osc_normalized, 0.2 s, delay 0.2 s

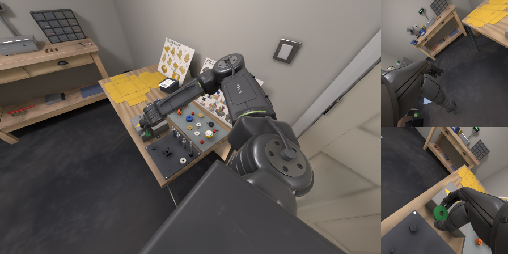R 532 -219 94, 0 0 -100, 100 0 0, 33, tips 13 16 104, 20 61 105, 5 61 105, -8 34 49, -18 33 44. L 501 202 342, 0 0 -100, -100 0 0, 81, tips 13 10 103, 18 -89 104, 3 -90 105, -11 -90 102, -24 -88 86. Base. Head -48 48. Camera 105 -58 593, 44 -49 -75, -74 -67 0

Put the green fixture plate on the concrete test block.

[0.229, -0.138, -0.014, 0.001, -0.008, -0.013, 0.55, 0.000, 0.000, 0.000, 0.000, 0.000, 0.000, 0.000, 0.000, 0.000, 0.000, 0.000, 0.000, 0.000, 0.000, 0.000, 0.002, -0.001, -0.001, 0.000, 0.000, 0.000, -1.00, 0.000, 0.000, 0.000, 0.000, 0.000, 0.000, 0.000, 0.000, 0.000, 0.000, 0.000, 0.000, 0.000, 0.000, 0.000, 0.000, 0.000, 0.000, 0.000, 0.000]
